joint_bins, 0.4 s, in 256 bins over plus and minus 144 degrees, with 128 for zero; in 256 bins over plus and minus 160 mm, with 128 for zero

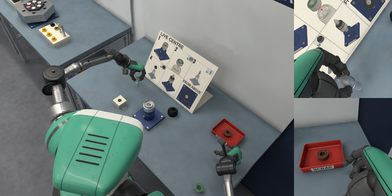R joints 50 59 -53 112 -143 50 -86, 580 -176 78, 25 57 -78, 90 -43 -3, 47, tips 15 4 124, 15 89 126, 6 44 74, -10 40 63, -21 38 57. L joints 111 76 -111 86 106 -46 -22, 563 425 106, 0 1 -100, -91 41 0, 18, tips 15 -29 124, 24 -61 125, 6 -62 125, -10 -43 56, -22 -42 51. Torso joints 223. Base. Camera -60 -335 1170, 42 46 -78, 74 -68 0

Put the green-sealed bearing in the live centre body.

116 153 129 142 130 104 133 126 128 128 128 128 128 128 128 128 128 128 128 130 128 128 128 128 128 128 128 128 128 128 7 128 128 128 128 128 128 128 128 128 128 128 128 128 128 128 128 128 128 128
